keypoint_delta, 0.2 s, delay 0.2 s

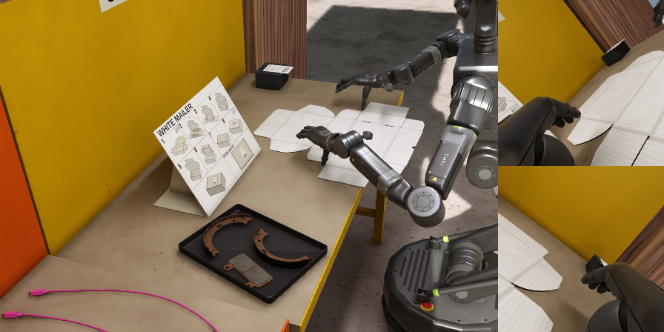R 352 967 2063, -50 85 18, -79 -53 32, 96, tips 14 -17 121, 21 106 124, 4 106 125, -13 107 122, -28 104 102. L 176 966 1676, -27 85 46, 41 53 -74, 96, tips 17 11 124, 21 -106 124, 4 -106 125, -13 -107 122, -28 -104 102. Base. Camera 1810, -3 52 85, 100 5 0

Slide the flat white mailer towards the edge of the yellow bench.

R501506503498499501494497488t496501500i500500500m500500500r500500500l500500500 L525506490501499500491499495t504508497 B500500500
